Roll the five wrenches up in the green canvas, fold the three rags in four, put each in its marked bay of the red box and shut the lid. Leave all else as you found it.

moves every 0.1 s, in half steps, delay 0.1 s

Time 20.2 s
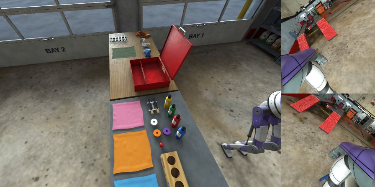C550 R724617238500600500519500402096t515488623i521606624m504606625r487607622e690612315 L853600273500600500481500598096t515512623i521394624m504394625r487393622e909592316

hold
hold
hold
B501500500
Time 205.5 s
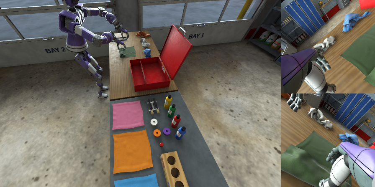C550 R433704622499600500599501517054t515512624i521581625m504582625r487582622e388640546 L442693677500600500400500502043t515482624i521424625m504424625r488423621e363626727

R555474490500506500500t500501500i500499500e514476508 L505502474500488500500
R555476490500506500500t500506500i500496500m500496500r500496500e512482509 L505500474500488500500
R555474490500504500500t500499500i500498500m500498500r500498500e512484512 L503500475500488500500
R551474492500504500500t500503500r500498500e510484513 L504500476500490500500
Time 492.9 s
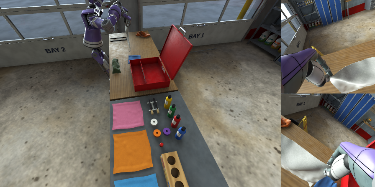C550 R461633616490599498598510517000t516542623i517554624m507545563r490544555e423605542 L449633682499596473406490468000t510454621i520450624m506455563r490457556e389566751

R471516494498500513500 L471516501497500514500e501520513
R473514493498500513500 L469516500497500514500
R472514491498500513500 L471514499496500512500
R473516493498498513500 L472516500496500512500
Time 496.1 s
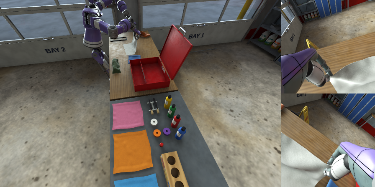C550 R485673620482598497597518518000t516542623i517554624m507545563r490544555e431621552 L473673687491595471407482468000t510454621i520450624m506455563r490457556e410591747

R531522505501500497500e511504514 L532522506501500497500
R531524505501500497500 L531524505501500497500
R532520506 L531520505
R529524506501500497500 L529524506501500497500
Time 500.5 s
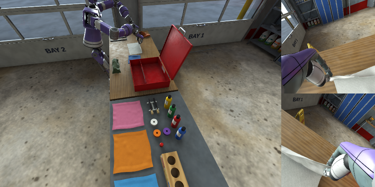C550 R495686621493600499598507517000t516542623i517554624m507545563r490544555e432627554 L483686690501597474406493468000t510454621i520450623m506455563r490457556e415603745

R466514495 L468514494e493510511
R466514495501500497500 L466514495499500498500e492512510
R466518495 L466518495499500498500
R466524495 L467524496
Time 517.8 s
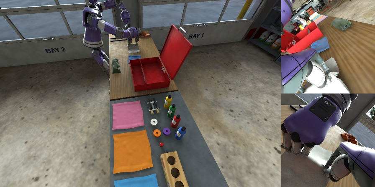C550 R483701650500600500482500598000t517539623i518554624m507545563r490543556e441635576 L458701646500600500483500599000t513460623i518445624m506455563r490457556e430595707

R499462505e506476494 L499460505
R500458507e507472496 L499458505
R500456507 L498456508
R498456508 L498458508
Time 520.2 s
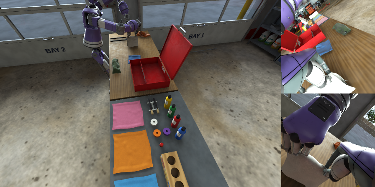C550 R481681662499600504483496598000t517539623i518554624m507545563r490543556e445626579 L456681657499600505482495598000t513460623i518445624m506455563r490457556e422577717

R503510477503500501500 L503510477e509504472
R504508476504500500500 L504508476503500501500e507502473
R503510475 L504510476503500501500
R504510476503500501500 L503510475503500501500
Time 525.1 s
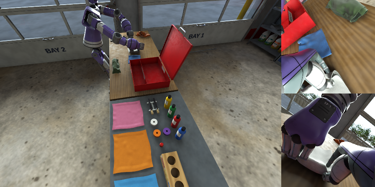C550 R489711619494594534484466593009t515530624i515563625m506544574r490540566e434646570 L464711614494594534483466592008t515470624i515436625m506457573r490460566e428620673

hold
Rt500498500i500503500 Lt500503500i500498500
Rt500497500i500504500 Lt500504500i500497500
hold
hold
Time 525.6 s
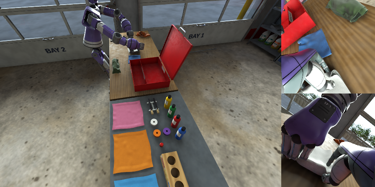C550 R489711619494594534484466593015t515526624i515568625m506544574r490540566e434646570 L464711614494594534483466592014t515474624i515433625m506457574r490460566e428620673

Rt500498500i499501500 Lt500501500i500498500
R501498495 L501496495t500501500
R502494487t500498500i500502500 L501492490t500502500i500498500e498508497
R503492482 L501492486e497512499
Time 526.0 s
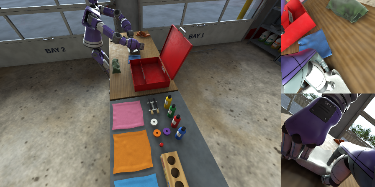C550 R489710618494594534484466593018t515524624i515570625m506544574r490540566e434646570 L464710614494594534483466592018t515476624i515430625m506457574r490460566e428620672

R503492482t500498500i500502500 L500492488t500502500i500498500e497512499
R502494485 L502492487e499512498
R503490486i500502500 L503490489t500502500e497510499
R500486488495500499500 L499486494496500500500e504502514
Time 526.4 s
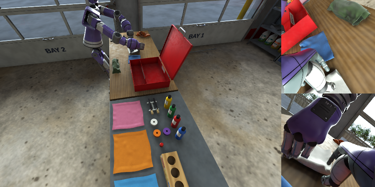C550 R490709614494594534484466593021t515522624i515572625m506544574r490540566e434644569 L464708611494594534483466592021t515478624i516428625m506457574r490460566e428622672

R502474492489500497500t501498500 L502476499489500497500i500499500e510488532
R501474495487500498500 L498474501487500498500t500501500e512488539
R501472495487500498500t500498500i500501500 L498472501487500498500t500502500i499498500e511490538
R500470493487500498500 L497474499487500498500e511490538
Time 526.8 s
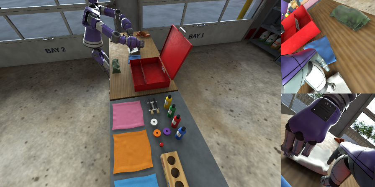C550 R490704612495596528483472595023t515520624i515573625m506544574r490540566e433641564 L464704610495596528483471594022t515479624i516427625m506457574r490460566e429621677

R500468493489500497500 L498474501487500498500t500501500i500499500e509490539
R498476497490502499500 L495478510489496497500e509492541
R497480502493504500500 L492478519492490498500e507478543
R496482505496508500500 L483482518493490500500e506444522
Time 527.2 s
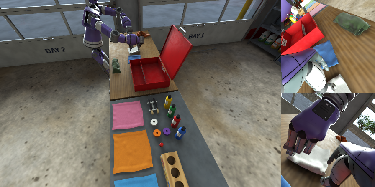C550 R490698611497598518484482597024t515519624i515574625m506544574r490540566e432636559 L463698611497598518480481596024t515481624i515426625m506457574r490460566e431619686

R495484503496508500500 L479486520496490500500e499390482
R493476504493510500500 L483476534495482499500e486356464
R489470504491514501500 L485468549492474495500e473364467
R488466507491516501500 L481466554491472496500
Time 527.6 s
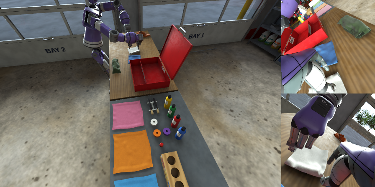C550 R489694611498599514490485598024t515519624i515574625m506544574r490540566e430633555 L460694615497599514471486595024t515481624i515426625m506457574r490460566e431598685

R491464508490516499500e488470477 L477466551491472496500
R492466507490514499500e490468480 L478468546491474496500
R491470505491514501500 L481470542492478498500e481452519
R490472506491514501500 L477472544492478498500e488462538
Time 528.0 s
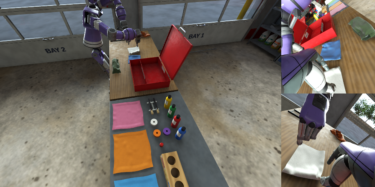C550 R487686613500600506503494600024t515519624i515574625m506544574r490540566e428627549 L455686627498600505450495586024t515481624i515426625m506457574r490460566e423576680

R492466507490514499500 L477466547491476496500e483456541
R494474506493512500500 L481474535493480497500e489474532
R497490502 L492492514e496490512
R500498500 Le498496501
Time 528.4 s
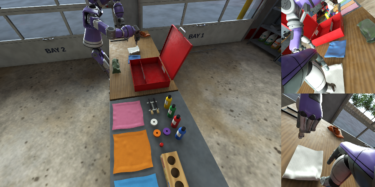C550 R485680614500600500512500599024t515519624i515574625m506544574r490540566e426623547 L450680635501600500437501578024t515481624i515426625m506457574r490460566e420568688

hold
hold
hold
hold
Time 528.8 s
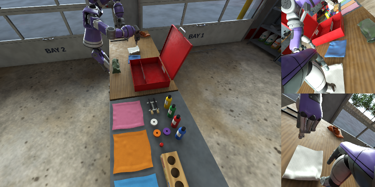C550 R485680614500600500512500599024t515519624i515574625m506544574r490540566e426623547 L451680635501600500437500578024t515481624i515426625m506457574r490460566e420568688

L500500500
B500503500
B501509500
B501515500
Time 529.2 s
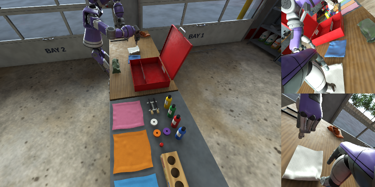C550 R485680614500600500512500599024t515519624i515574625m506544574r490540566e426623547 L451680636500600500438500578024t515481624i515426625m506457574r490460566e420568688

B501520500
B502525500
B502529500
B502532500
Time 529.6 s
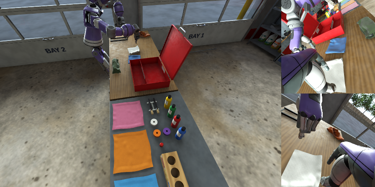C550 R484680624500600500512500599024t515519624i515574625m506544574r490540566e425623555 L449680645500600500438500578024t515481624i515426625m506457574r490460566e419568697

B502534500
B502535500
B502535500
B502533500
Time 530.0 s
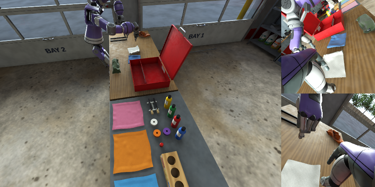C550 R482680639500600500512500599024t515519624i515574625m506544574r490540566e424623570 L448680661500600500437500578024t515481624i515426625m506457574r490460566e417568712

B503533501
B502530501
B502525500
B501521500
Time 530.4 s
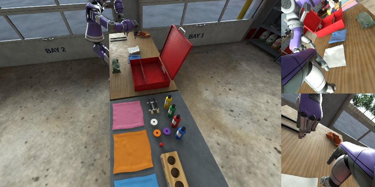C550 R481680654500600500512500599024t515519624i515574625m506544574r490540566e422623585 L446680675500600500437500578024t515481624i515426625m506457574r490460566e415568726

B501516500
B501510500
B501504500
hold
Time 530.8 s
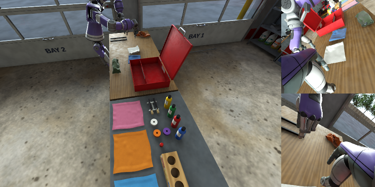C550 R480680660500600500512500599024t515519624i515574625m506544574r490540566e421623592 L445680681500600500437500578024t515481624i515426625m506457574r490460566e415568733

hold
R499500498
hold
hold
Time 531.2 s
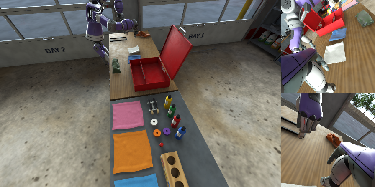C550 R480680659500600500512500599024t515519624i515574625m506544574r490540566e421623592 L446680681500600500437500578024t515481624i515426625m506457574r490460566e415568733

hold
hold
R498496520500514500500 L507496535500488500500e502498538
R496492540500528500500 L516492572500476500500e504498580
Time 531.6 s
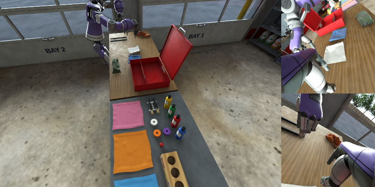C550 R480680659500600500514500599024t515519624i515574625m506544574r490540566e421623592 L446680682501600500436500577024t515481624i515426625m506457574r490460566e415568733

R495490550500532500500 L517492586500472500500e501502595
R495492550500532500500 L515494587500472500500e497508595
R497488546500532500500 L516490581500472500500e488504592
R495492545500532500500 L517492583501472502500e483510592
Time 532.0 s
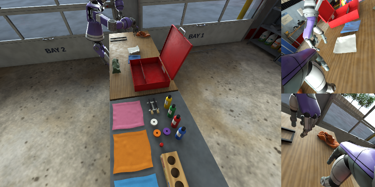C550 R479678669500600500534500594024t515519624i515574625m506544574r490540566e422621592 L449678698501600500423501564024t515481624i515426625m506457574r490460566e415569753

R493492546500532500500 L517492583501474502500e478512588
R494490548500532500500 L518490585500472500500e473514584
R496492547500532500500 L517492583502472499500e470516579
R496490547500534500500 L516490581502472499500e466514572
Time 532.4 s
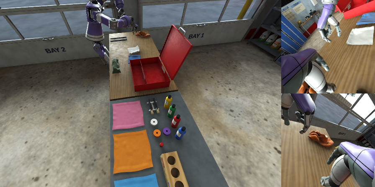C550 R478676680500600500558500581024t515519624i515574625m506544574r490540566e426620596 L453676719500600500410500544024t515481624i515426625m506457574r490460566e410572773

R496490547500534500500 L516492581500472500500e462514569
R494492548500532500500 L518492585500472500500e462522565
R496490547502532499500 L518490585500472500500e459518560
R496492547500534500500 L517492586501472502500e459516553
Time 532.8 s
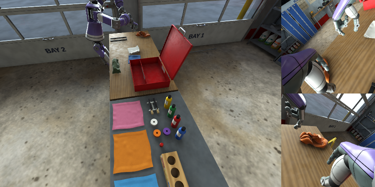C550 R476674691500600500577500564024t515519624i515574625m506544574r490540566e431620603 L457674737500600500403500524024t515481624i515426625m506457574r490460566e402576788

R496492547500534500500 L517490583500472500500e458526554
R496488547500532500500 L519490582502472499500e457540556
R494490548500532500500 L517492583502472499500e456548555
R495492545499530498500 L515492580500474500500e458546546
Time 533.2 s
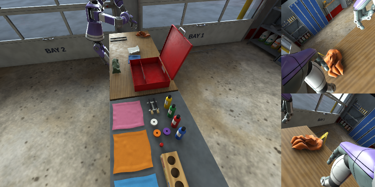C550 R475672701500600500590500543024t515519624i515574625m506544574r490540566e437622614 L460672756500600500400500502024t515481624i515426625m506457574r490460566e392582800

R498496527499518498500 L508496549500484500500e474530527
R500500507500506500500
L502498499
hold
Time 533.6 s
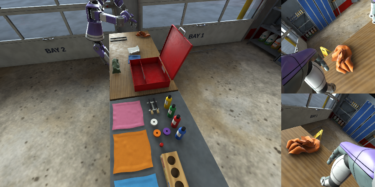C550 R475671706500600500595500532024t515519624i515574625m506544574r490540566e440622622 L462671764500600500400500493024t515481624i515426625m506457574r490460566e386589807

R498500501 L500500500
hold
hold
R494518518503488493500t500503500i500497500
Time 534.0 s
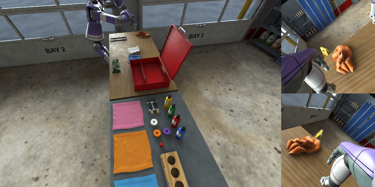C550 R475671706500600500595500532024t515519624i515574625m506544574r490540566e440622622 L462671765500600500400500493024t515481624i515426625m506457574r490460566e386588807

R488538535508478486500t500508499i500493499m500500498r500501499
R488544542511476484500t500502500i500498500m500500499r500500501
R488544542510474482500t501507499i501493499m500500498r500500499
R485544542510474482500t500498501i500502501m500500501r500500501
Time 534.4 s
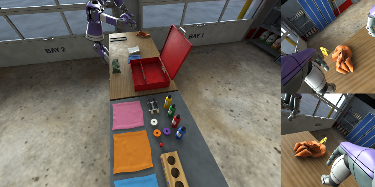C550 R473679714509599507588489546018t515524624i515570625m506544573r490540566e439627623 L462671764500600500400500493024t515481624i515426625m506457574r490460566e386588807

R486544543510474482500t500499501i499501501
R488544542510474482500e489532509
R489544539511474484500t500501500i500498500
R497542534511478487500t500501500i500499500
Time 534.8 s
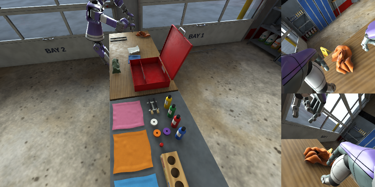C550 R470688723520596517575474561018t515524625i515571626m506543574r490540566e437635625 L462671764500600500400500493024t515481624i515426625m506457574r490460566e386588807

R501544529511482491500i500499500
R507540526511484491500
R508540525511484491500t500501500i500498500
R507540526511484491500
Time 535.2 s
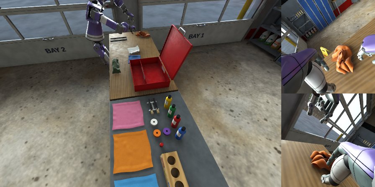C550 R471697730524593527563464569017t515525624i515570626m506543574r490540566e435643627 L462671764500600500400500493024t515481624i515426625m506457574r490460566e386588807

R507540526511484491500i500498499
R508540525511484491500t500501500
R507538524509486492500
R504522514506492494500
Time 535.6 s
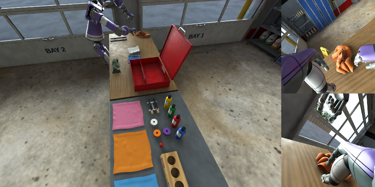C550 R473706737526589537551454573015t515526625i515567625m506544574r490540566e431651631 L462671764500600500400500493024t515481624i515426625m506457574r490460566e386588807

hold
R500500500
hold
hold
